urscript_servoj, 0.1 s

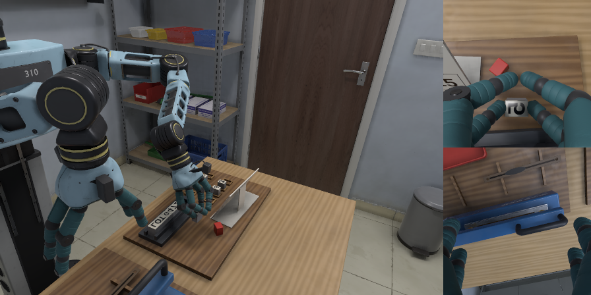R joints 93 23 -73 59 -97 107 137, 590 -173 281, 0 0 -100, 21 98 0, 112, tips 19 -66 131, 19 66 131, -19 66 131, -19 -66 131. L joints 89 42 -109 103 -126 59 -17, 567 159 95, 50 -1 -87, -2 -100 0, 1, tips 19 11 128, 19 -7 127, -19 -19 131, -19 18 131. Torso joints 712. Base. Camera 915 -397 623, -42 78 -46, 87 49 5
servoj([1.6145, 0.4032, -1.2722, 1.0343, -1.7005, 1.8629, 2.3972]) # right
rq_move(0) # right
set_thumb([0.019, -0.066, 0.131]) # right
set_index([0.019, 0.066, 0.131]) # right
set_middle([-0.019, 0.066, 0.131]) # right
set_ring([-0.019, -0.066, 0.131]) # right
servoj([1.5542, 0.7375, -1.8975, 1.7933, -2.1950, 1.0322, -0.2903]) # left
rq_move(252) # left
set_thumb([0.019, 0.011, 0.128]) # left
set_index([0.019, -0.007, 0.127]) # left
set_middle([-0.019, -0.019, 0.131]) # left
set_ring([-0.019, 0.018, 0.131]) # left
set_torso([0.712])
set_base([0.000, 0.000, 0.0000])

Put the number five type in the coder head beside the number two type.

servoj([1.6146, 0.4015, -1.2728, 1.0310, -1.7014, 1.8620, 2.3955]) # right
servoj([1.6148, 0.9585, -1.9328, 1.9103, -1.9515, 0.7937, -0.9835]) # left
set_thumb([0.019, 0.010, 0.128]) # left
set_index([0.019, -0.006, 0.127]) # left
set_middle([-0.019, -0.006, 0.126]) # left
set_ring([-0.019, 0.005, 0.127]) # left
set_base([0.000, 0.000, -0.0001])
